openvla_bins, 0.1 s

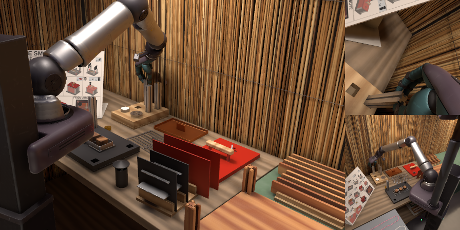R -115 -155 1663, 17 81 55, -71 -28 64, 17, tips 15 31 125, 24 63 126, 6 63 125, -10 40 65, -21 39 59. Base. Camera 654, 2 -92 -39

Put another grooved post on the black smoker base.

128 128 128 128 128 128 3 127 127 128 128 128 128 128 128 128 128 128 127 128 128 127 128 128 128
